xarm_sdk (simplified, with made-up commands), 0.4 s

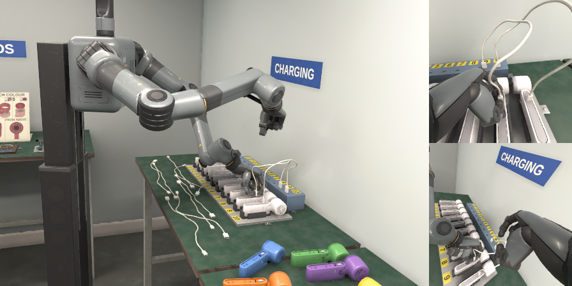R 621 -102 320, -12 26 -96, 53 83 16, 6, tips 17 31 108, 25 62 109, 6 44 75, -13 41 67. L 615 -35 63, 26 -44 -86, -83 -56 4, 0, tips 16 -35 107, 24 -52 109, 6 -45 63, -13 -42 57. Base. Camera 439 -1430 627, 1 97 -25, 100 1 5
right.set_servo_cartesian([621.5, -102.3, 320.3, 170.7, -13.9, 149.6])
right.set_gripper_position(53)
right.move_thumb(17.5, 30.7, 107.7)
right.move_index(25.3, 62.2, 108.6)
right.move_middle(5.6, 44.1, 74.7)
right.move_ring(-13.1, 40.5, 66.8)
left.set_servo_cartesian([614.8, -34.9, 62.9, 177.0, -30.7, -54.2])
left.set_gripper_position(0)
left.move_thumb(16.2, -34.8, 107.2)
left.move_index(24.4, -51.8, 108.6)
left.move_middle(5.6, -44.8, 63.4)
left.move_ring(-13.5, -42.1, 57.2)
base.move(0.0, 0.0, 0.0)

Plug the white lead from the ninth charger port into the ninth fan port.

right.set_servo_cartesian([622.2, -102.2, 319.8, 170.7, -14.0, 149.6])
right.set_gripper_position(57)
right.move_thumb(17.2, 29.9, 107.5)
right.move_index(25.4, 62.6, 108.8)
right.move_middle(5.6, 44.2, 74.8)
right.move_ring(-13.2, 40.8, 66.7)
left.set_servo_cartesian([614.1, -34.0, 54.2, 176.9, -31.5, -54.2])
left.move_thumb(20.2, -49.8, 100.2)
left.move_index(23.4, -37.8, 98.6)
left.move_middle(5.6, -44.3, 64.0)
left.move_ring(-13.5, -43.0, 56.2)
